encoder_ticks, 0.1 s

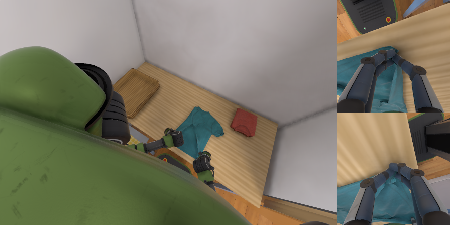R joints -45 -31 111 -38 -63 -106, 271 -112 21, 0 4 -100, -96 28 1, 0, tips 0 -5 145, 12 -1 144, -12 6 148. L joints -38 -24 110 -38 -96 -75, 278 152 34, 0 0 -100, 38 92 0, 0, tips 0 5 147, 12 -5 147, -12 -5 147. Torso joints 738. Base. Camera 84 35 924, 38 25 -89, 55 -84 0
1541,1698,3314,1620,1332,844,0,0,-5,145,12,-1,144,-12,6,148,1616,1771,3296,1611,951,1195,0,0,5,147,12,-5,147,-12,-5,147,738,0,0,2048

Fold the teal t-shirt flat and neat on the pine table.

1541,1698,3313,1620,1332,844,0,0,18,132,12,-13,138,-12,-16,137,1600,1772,3307,1608,938,1193,0,0,-21,130,12,13,136,-12,15,137,738,0,0,2048
